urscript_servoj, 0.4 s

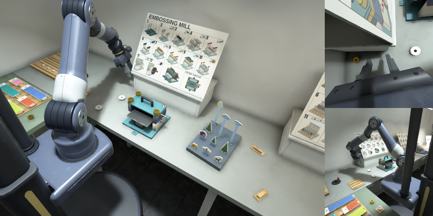R joints -26 47 74 -29 68 114, 553 126 74, 12 -45 -89, -97 -26 1, 42. Torso joints 454. Base. Camera -202 -535 702, 65 38 -66, 54 -84 5
servoj([-0.4499, 0.8131, 1.2893, -0.5118, 1.1914, 1.9866])
rq_move(157)
set_torso([0.454])
set_base([0.000, 0.000, 0.0000])

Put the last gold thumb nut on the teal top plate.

servoj([-0.4060, 1.0309, 0.9712, -0.5964, 1.1907, 1.7885])
